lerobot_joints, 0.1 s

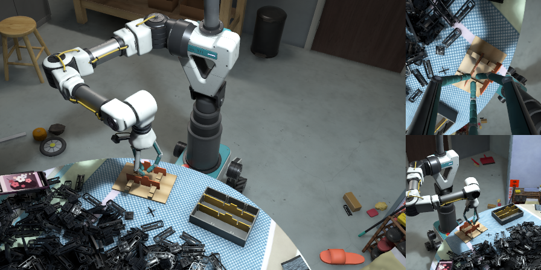R joints 96 30 -81 103 -92 98 65, 496 -24 91, 0 0 -100, -99 -13 0, 13, tips 0 -13 199, 11 7 199, -11 6 200. Torso joints 220. Base. Camera 1193 432 1118, -66 -24 -71, -41 91 7
{"j1.pos": 96.1, "j2.pos": 30.0, "j3.pos": -81.3, "j4.pos": 102.9, "j5.pos": -91.8, "j6.pos": 97.7, "j7.pos": 64.9, "grip.pos": 8, "thumb_x.pos": 0.0, "thumb_y.pos": -12.9, "thumb_z.pos": 199.4, "index_x.pos": 11.1, "index_y.pos": 6.8, "index_z.pos": 199.3, "middle_x.pos": -11.4, "middle_y.pos": 6.2, "middle_z.pos": 199.7, "t1.pos": 220.3, "forward.pos": 0.0, "left.pos": 0.0, "turn_left.pos": 0.0}

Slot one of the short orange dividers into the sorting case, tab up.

{"j1.pos": 96.0, "j2.pos": 30.1, "j3.pos": -81.4, "j4.pos": 103.0, "j5.pos": -91.9, "j6.pos": 97.6, "j7.pos": 65.0, "grip.pos": 8, "thumb_x.pos": 0.0, "thumb_y.pos": -12.7, "thumb_z.pos": 199.4, "index_x.pos": 11.3, "index_y.pos": 6.8, "index_z.pos": 199.2, "middle_x.pos": -11.6, "middle_y.pos": 6.1, "middle_z.pos": 199.7, "t1.pos": 220.3, "forward.pos": 0.0, "left.pos": 0.0, "turn_left.pos": 0.0}
